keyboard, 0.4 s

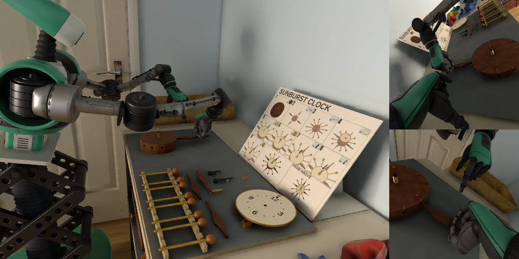R 33 426 1060, -10 99 -4, -38 0 92, 0, tips 18 37 106, 19 55 108, 6 45 63, -10 43 56, -22 42 51. L -72 370 1172, -1 100 1, -74 -1 67, 72, tips 15 12 123, 16 -105 124, 6 -43 74, -10 -40 66, -22 -39 59. Base. Camera 457, 1 34 94, 100 -3 0

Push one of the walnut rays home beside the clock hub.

R> a3 f1 k1 q1
